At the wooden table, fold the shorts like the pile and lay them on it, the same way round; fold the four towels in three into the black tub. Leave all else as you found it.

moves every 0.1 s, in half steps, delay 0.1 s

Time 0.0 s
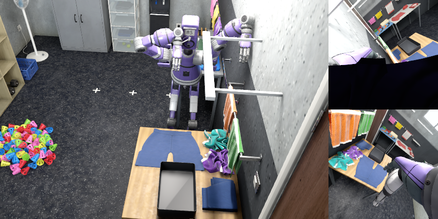C541 R532778692500600500489500401096t515488623i521606624m504606625r487607622e463755721 L628733651500600500511500599096t515512623i521394624m504394625r487393622e601741707

hold
B500499501
B500497503
B501494507
B502490510
B503486514
B503483517
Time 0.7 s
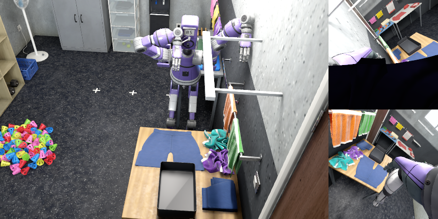C541 R531778692500600500492500400096t515488623i521606624m504606625r487607622e461755718 L628733652500600500508500600096t515512623i521394624m504394625r487393622e599741708

B503480520
B504478522
B504475525
B505472528
B505470530
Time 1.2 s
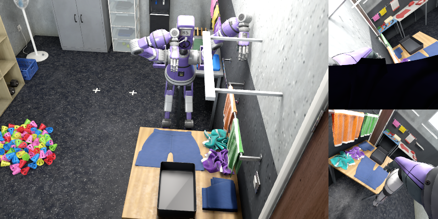C541 R527778689500600500500500400096t515488623i521606624m504606625r487607622e454755709 L626733658500600500500500600096t515512623i521394624m504394625r487393622e592741710

B506468533
B506466535
B507465536
B507464537
B507462539
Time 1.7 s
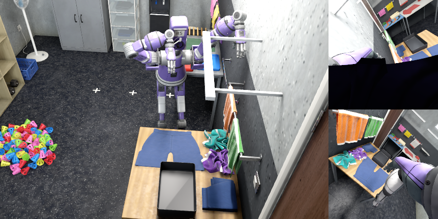C541 R520778684500600500512500401096t515488623i521606624m504606625r487607622e446755694 L622733665500600500488500599096t515512623i521394624m504394625r487393622e582741714

B507461540
B508461540
B508460541
B508460541
B507461540
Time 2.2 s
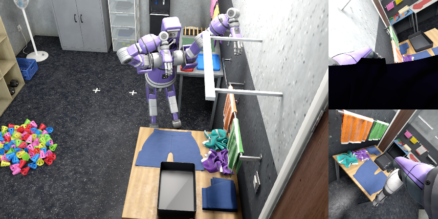C541 R513778677500600500527500404096t515488623i521606624m504606625r487607622e438755676 L617733674500600500473500596096t515512623i521394624m504394625r487393622e570741716

B507461540
B507462539
B507463538
B507464536
B507466535
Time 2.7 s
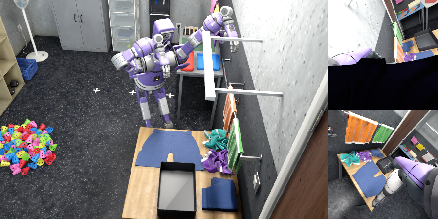C541 R508778669500600500541500409096t515488623i521606624m504606625r487607622e434755658 L611733681500600500459500591096t515512623i521394624m504394625r487393622e559741716

B506468533
B505469531
B505473527
B505475525
B504478523
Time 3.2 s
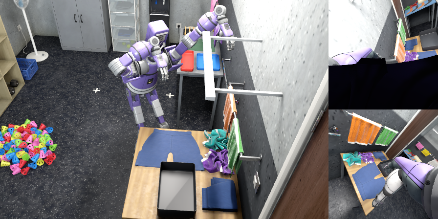C541 R504778662500600500551500414096t515488623i521606624m504606625r487607622e432755643 L605733686500600500449500586096t515512623i521394624m504394625r487393622e550741715

B503480521
B503483518
B502486514
B501490510
B501493507
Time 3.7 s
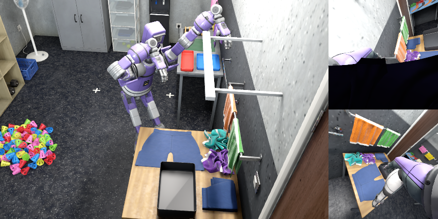C541 R502778658500600500557500418096t515488623i521606624m504606625r487607622e432755635 L602733689500600500443500582096t515512623i521394624m504394625r487393622e545741714

hold
B500499501
B500499501
B501498502
B501497503
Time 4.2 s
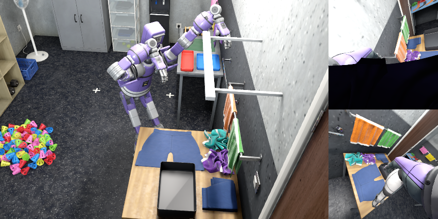C541 R502778658500600500558500418096t515488623i521606624m504606625r487607622e432755634 L602733690500600500442500582096t515512623i521394624m504394625r487393622e544741714

B501496504
B500495505
B500495505
B501494506
B502493507
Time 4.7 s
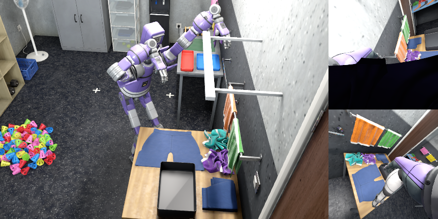C541 R502778657500600500559500419096t515488623i521606624m504606625r487607622e432755632 L600733690500600500441500581096t515512623i521394624m504394625r487393622e543741713

B501492508
B501492509
B501491509
B502490509
B502490510
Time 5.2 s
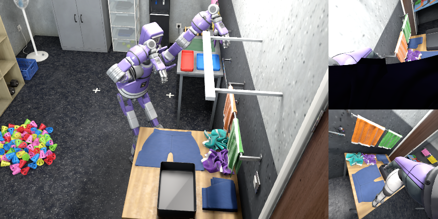C541 R501778655500600500561500421096t515488623i521606624m504606625r487607622e432755627 L599733692500600500439500579096t515512623i521394624m504394625r487393622e540741712

B502490511
B502490511
B502489511
B501489511
B501489511
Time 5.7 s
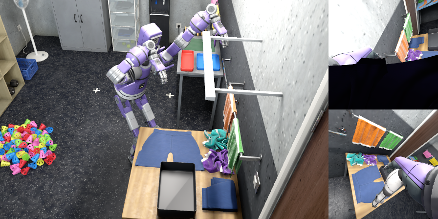C541 R501778652500600500564500424096t515488623i521606624m504606625r487607622e432755622 L597733693500600500435500576096t515512623i521394624m504394625r487393622e537741712

B502489511
B502490511
B502490510
B502490510
B502490510
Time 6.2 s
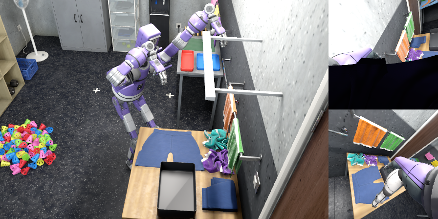C541 R500778650500600500567500426096t515488623i521606624m504606625r487607622e433755617 L594733694500600500432500574096t515512623i521394624m504394625r487393622e534741710

B501491510
B501491509
B501492508
B501492507
B501493507
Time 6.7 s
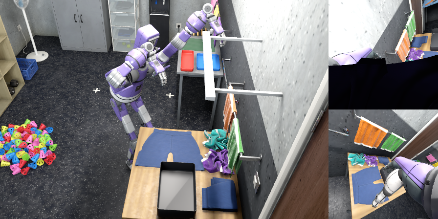C541 R499778648500600500570500428096t515488623i521606624m504606625r487607622e434755613 L592733695500600500430500571096t515512623i521394624m504394625r487393622e532741709

B501494506
B501495506
B501496505
B501496504
hold
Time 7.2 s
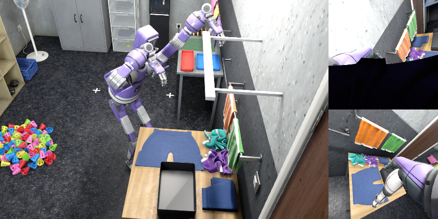C541 R499778646500600500571500430096t515488623i521606624m504606625r487607622e434755610 L591733696500600500429500570096t515512623i521394624m504394625r487393622e531741709

B500498501
hold
hold
hold
hold
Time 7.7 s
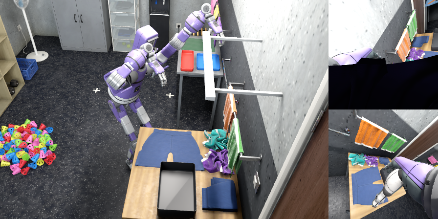C541 R499778646500600500572500430096t515488623i521606624m504606625r487607622e434755610 L591733695500600500428500570096t515512623i521394624m504394625r487393622e530741709

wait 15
B499499501
B497495504
B493489509
B489482514
B486477519
B484472523
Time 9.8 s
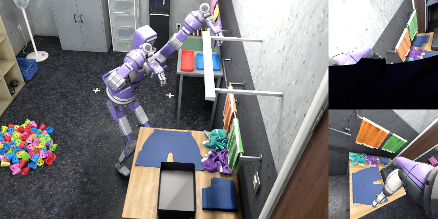C541 R495778646500600500574500432096t515488623i521606624m504606625r487607622e431755607 L586733698500600500426500567096t515512623i521394624m504394625r487393622e523741710

B482468526
B479465528
B478464529
B479464529
B479464530
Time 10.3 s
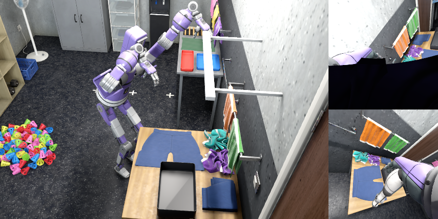C541 R482778645500600500580500440096t515488623i521606624m504606625r487607622e422755600 L566733706500600500420500560096t515512623i521394624m504394625r487393622e503741712

B480467528
B482470525
B485474521
B488479517
B491485512
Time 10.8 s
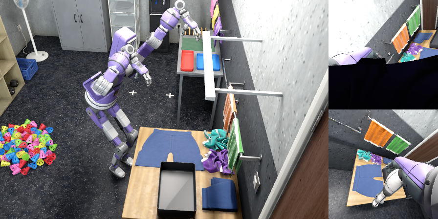C541 R470778644500600500585500448096t515488623i521606624m504606625r487607622e415755593 L549733712500600500415500552096t515512623i521394624m504394625r487393622e486741711

B494491508
B498496503
B502496503
B505491506
B508484512
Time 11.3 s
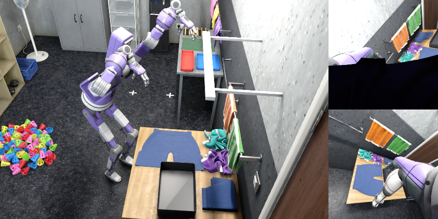C541 R469778643500600500587500450096t515488623i521606624m504606625r487607622e415755590 L545733714500600500413500550096t515512623i521394624m504394625r487393622e483741710

B511478516
B513473519
B515469521
B517467524
B518466525
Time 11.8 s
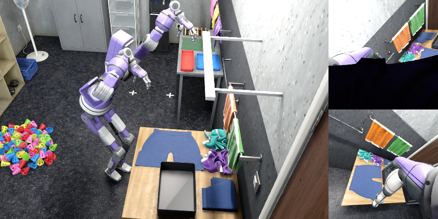C541 R472778632500600500590500456096t515488623i521606624m504606625r487607622e422755575 L543733708500600500410500544096t515512623i521394624m504394625r487393622e482741700

B518465525
B518465525
B517466524
B515469522
B513473519
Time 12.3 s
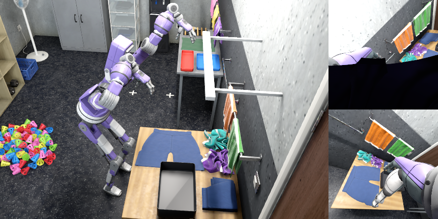C541 R477778618500600500593500464096t515488623i521606624m504606625r487607622e433755558 L542733699500600500407500536096t515512623i521394624m504394625r487393622e481741687

B511478516
B508484512
B505490508
hold
hold
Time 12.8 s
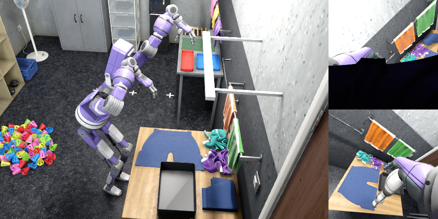C541 R480778611500600500595500469096t515488623i521606624m504606625r487607622e438755550 L541733696500600500405500531096t515512623i521394624m504394625r487393622e481741682

hold
hold
hold
hold
R499502503503500501500
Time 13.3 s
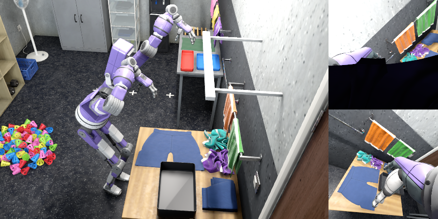C541 R480778612500600500595500469096t515488623i521606624m504606625r487607622e438755551 L541733696500600500405500531096t515512623i521394624m504394625r487393622e481741682

R501508509508500502500
R500516516517502506500
R500524523527502510500e503516489
R498530532534504515500e503520485
R494534541544506520500e503526482
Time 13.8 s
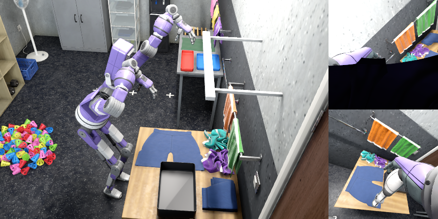C541 R480782616495599515594510468096t515488623i521606624m504606625r487607622e439758548 L541733696500600500405500531096t515512623i521394624m504394625r487393622e481741682

R490534550555510526500e506536478
R487530556562516531500e504540475
R482522561569522539500e504544475
R481512562574528547500e501548474
R482500561580534558500e498558469
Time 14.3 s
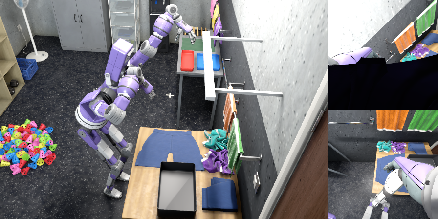C541 R476789633476572565581552472096t515488623i521606624m504606625r487607622e440769542 L541733696500600500405500531096t515512623i521394624m504394625r487393622e481741682

R488484555584540569500e494560469
R501468546587544577500e489560469
R517460529588550587500e485564470
R536456509587552597500e481566472
R556460488587554609500
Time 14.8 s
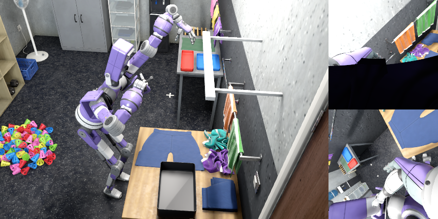C541 R477779646491488599520597513096t515488623i521606624m504606625r487607622e437785534 L541733696500600500405500531096t515512623i521394624m504394625r487393622e481741682

R575472466586554616500
R589492446586554619500
R598522426587554621500
R602554408586556623500
R595586396585556622500
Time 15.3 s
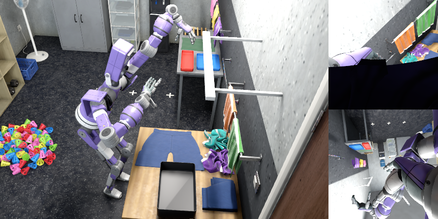C541 R502776631574458553461537584096t515488623i521606624m504606625r487607622e428801529 L541733696500600500405500531096t515512623i521394624m504394625r487393622e481741682

R577614390583556618500
R555640392580558613500e456542491
R531656394576560606500e454532492
R504666400573562601500e455526494
R478666411563562593500
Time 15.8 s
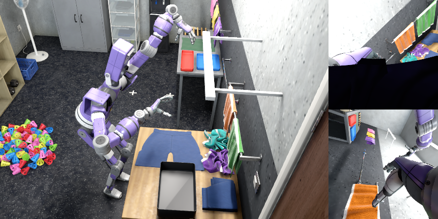C541 R518814600592539498522450584096t515488623i521606624m504606625r487607622e416811526 L541733696500600500405500531096t515512623i521394624m504394625r487393622e481741682

R455660422555562586500
R437650432548562578500
R426630444538558568500
R422614453531554561500
R422596462525548555500
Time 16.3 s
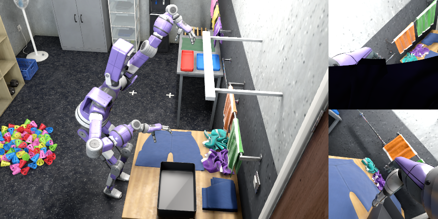C541 R501856582538592492590465528096t515488623i521606624m504606625r487607622e406815526 L541733696500600500405500531096t515512623i521394624m504394625r487393622e481741682

R428574472517540545500
R437556479511532535500
R449542484507526528500
R464526491505518520500
R481514495
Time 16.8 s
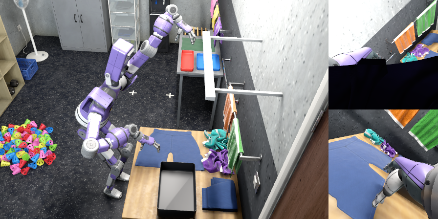C541 R483873576503600499600497494096t515488623i521606624m504606625r487607622e402815526 L541733696500600500405500531096t515512623i521394624m504394625r487393622e481741682

R495506499500502504500
R500500500
R503498501500500500500
hold
R500500500
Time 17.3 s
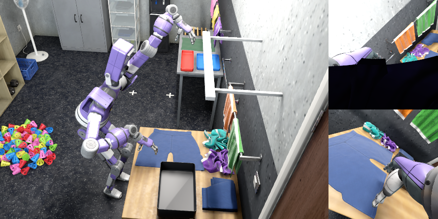C541 R481874575500600500600500492096t515488623i521606624m504606625r487607622e402815526 L541733696500600500405500531096t515512623i521394624m504394625r487393622e481741682

L500500504500498500500
L502502511498492501500
L503502521496486500500
L503504533495480499500
L504504542493474500500e516510507
L501504550492468498500e520514511
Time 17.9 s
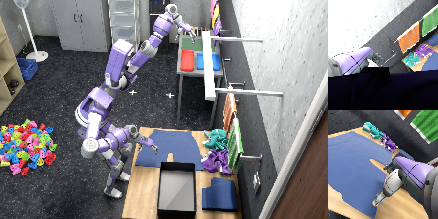C541 R481874575500600500600500492096t515488623i521606624m504606625r487607622e402815526 L541734702501600497402501520096t515512623i521394624m504394625r487393622e482742683

L501504557492464498500e519514512
L500504563491458496500e520514514
L495500570492452493500e521518516
L491498575492448491500e523522516
L486494575493444488500e524522518
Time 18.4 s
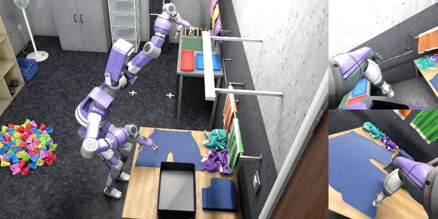C541 R481874575500600500600500492096t515488623i521606624m504606625r487607622e402815526 L541734718507599490402505481096t515512623i521394624m504394625r487393622e488747687

L482488573494442485500e527526519
L481482567497442479500e530530520
L481474555500442472500e531536517
L487466538505446465500e534542515
L495454519510452457500e536548518
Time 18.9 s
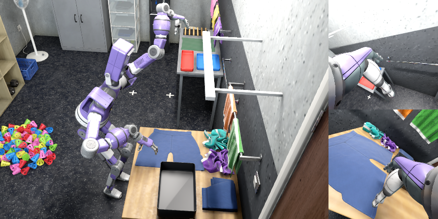C541 R481874575500600500600500492096t515488623i521606624m504606625r487607622e402815526 L538729736532595496428521434096t515512623i521394624m504394625r487393622e496755692

L501448495514462452500e536554518
L509446467520472451500e534558519
L516448435528482449500e534564515
L525458404533494453500e530566520
L534476376535506457500e528570523
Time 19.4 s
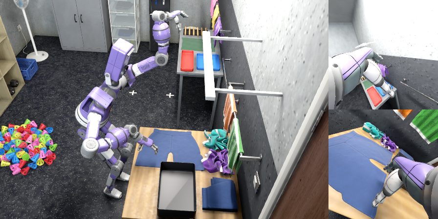C541 R481874575500600500600500492096t515488623i521606624m504606625r487607622e402815526 L541714728568569525466559427096t515512623i521394624m504394625r487393622e505771696

L543500348536518463500e524572525
L551534322539528472500e520570523
L554574311539538484500e516572523
L551618301536546495500e512574528
L546660304534550506500e507574528
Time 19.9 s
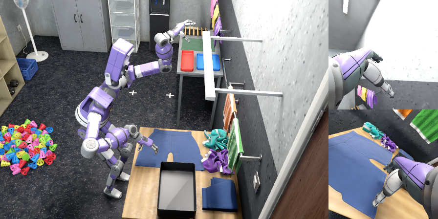C541 R481874575500600500600500492096t515488623i521606624m504606625r487607622e402815526 L554722684588539525473587460096t515512623i521394624m504394625r487393622e510790703

L531694320529552518500e503570529
L514730337527552531500e499570531
L490750364524550541500e494564534
L466754397521544548500e491558533
L443760427518540554500e488556530
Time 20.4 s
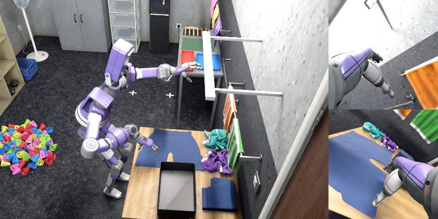C541 R481874575500600500600500492096t515488623i521606624m504606625r487607622e402815526 L557780640582557497443582501096t515512623i521394624m504394625r487393622e509808711

L422756453515534558500e486554531
L407730480514526559500e485544530
L393712500514520559500e484540528
L391680515513514555500e485532525
L390656525511510551500e484530523
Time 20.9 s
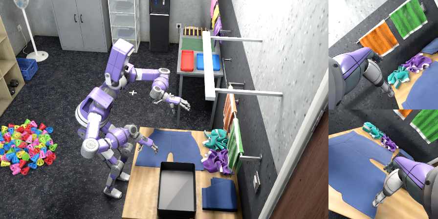C541 R481874575500600500600500492096t515488623i521606624m504606625r487607622e402815526 L532844632541591491414542528096t515512623i521394624m504394625r487393622e505820718

L398624532510506545500e484524521
L406600534510504541500e488520519
L422574529509502532500e492514514
L438556525508502525500e492512510
L457536518506500518500e493508508
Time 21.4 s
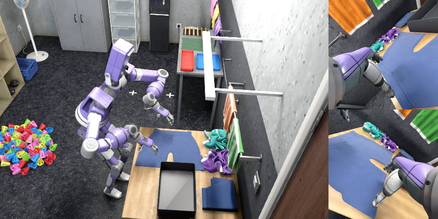C541 R481874575500600500600500492096t515488623i521606624m504606625r487607622e402815526 L505873641506600498406507534096t515512623i521394624m504394625r487393622e502825723

L478518510503500510500e498504504
L493506504
hold
hold
hold
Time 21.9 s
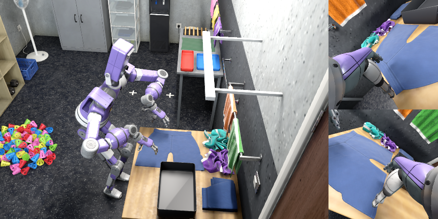C541 R481874575500600500600500492096t515488623i521606624m504606625r487607622e402815526 L501877643500600500406500534096t515512623i521394624m504394625r487393622e502826723

R498504501t500504501i500497501m500496500r500496500 L499502498t500497501i500503501m500504500r500504500
R496508500t500509501i500491501m500490500r500491500 L499506498t500491501i500509501m500510500r500510500
R494512501t500511501i500489501m500488500r500488500 L497510499t500488501i500511501m500512500r500512500
R491514501t500513500i500488500m500488500r500488500 L497512499t500489500i500512500m500512500r500512500
R489516502t500512500i500489500m500488500r500488500 L497514499t500489500i500511500m500512500r500512500
R489516502t500512500i500489500m500488500r500488500 L496516500t500488500i500511500m500512500r500512500
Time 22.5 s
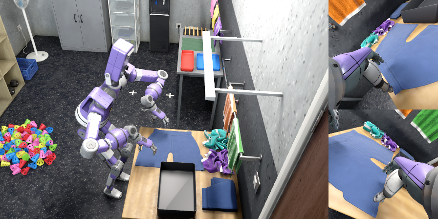C541 R480877575500600500600500492074t515502624i521592625m504592625r488592622e400816526 L500879642500600500406500534076t515499624i521408625m504408625r488408622e501828723

R489518502t500514500i500489500m500488500r500488500 L496516500t500487500i500511500m500512500r500512500
R488518500t500512500i500489500m500488500r500488500 L496516500t500488500i500511500m500512500r500512500
R488518500t500510500i500488500m500488500r500488500 L495514499t500489500i500512500m500512500r500512500
R488520500t500501500i500498500m500499500r500495500 L495516499t500491500i500505500m500505500r500505500
R489518502t501513498i500492499m500496499r500496500 L496516500t500498500i500505500m500504500r500504500
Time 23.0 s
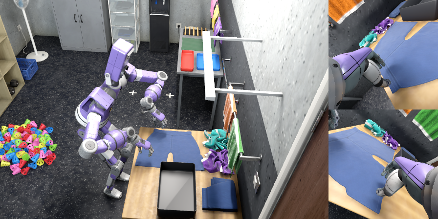C541 R477881576500600500600500492039t515520624i521574626m504573625r488573622e399817526 L499883642500600500406500534039t515481624i521426626m504427625r488427622e500830723

R489518502t500502500i500497500m500497500 L496516500t500497500
R489518502i500499500m500499500 L496516500t500495499i500506499m500503499
R488518500t500510498i500493499m500496500 L497516499t500499500i500501500m500501500
R488518500t499500500i500499500m500499500 L497516499t500499500
R489518502t500507498i500495499m500497499 L495516499t500501500
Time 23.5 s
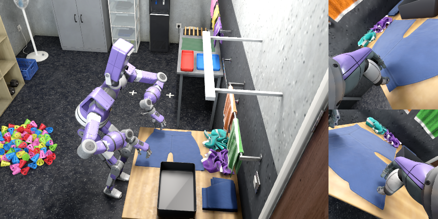C541 R474886576500600500600500492026t515528623i521568625m504571625r488571622e397817526 L498887642500600500406500534031t515476624i521431625m504430625r488429622e499833722

R489518502t500494501i500503500m500501500 L496516500e499502498
R489518502 L496516500
R489518502i500503501 L497516499
R489518502 L496516500
R489516502 L496514500
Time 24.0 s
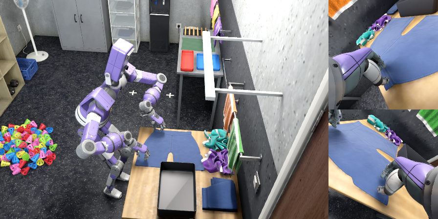C541 R471891576500600500600500492031t515524624i521570625m504571625r488571622e396819527 L497892642500600500406500534032t515477624i521430626m504430625r488429622e498834722

R491516501 L496512500
R493512500 L497510499
R496508500 L497508499
L499506498
R498502501
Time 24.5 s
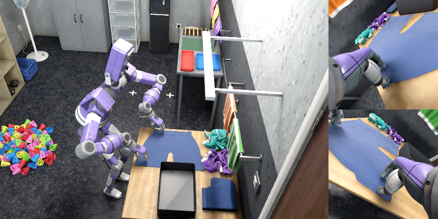C541 R469894577500600500600500492031t515524624i521570626m504571625r488571622e395819527 L496894642500600500406500534032t515477624i521430626m504430625r488429622e498836722

L500500500
hold
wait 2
R502506499 L500504500
R502510499 L500510500
R500512500 L500514500
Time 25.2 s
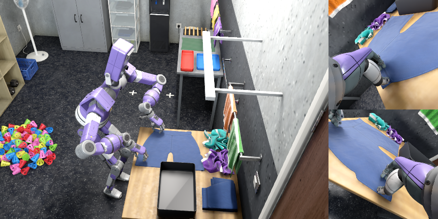C541 R469895577500600500600500492031t515524624i521570626m504571625r488571622e395820527 L496895642500600500406500534032t515477624i521430626m504430625r488429622e497836722

R498512501 L500512500
R500514500 L500512500
R500512500 L500512500
R500508500 L500508500
hold
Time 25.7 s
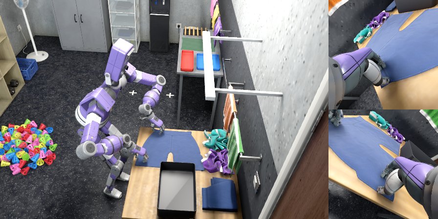C541 R469898577500600500600500492031t515524624i521570626m504571625r488571622e396821528 L496898642500600500406500534032t515477624i521430626m504430625r488429622e497838722

hold
R502502499t500505500i500494500m500496500r500495500 L502504499t500496500i500506500m500505500r500505500
R503502501 L503504498
R504502500i500494499m500496500r500495500 L503502498i500506500r500505500
R504502500t500504500i500493499m500496500r500495500 L504504500t500496500i500506499m500505500r500505500
R504502500m500496500r500495500 L504504500t500496500i500506499r500505500
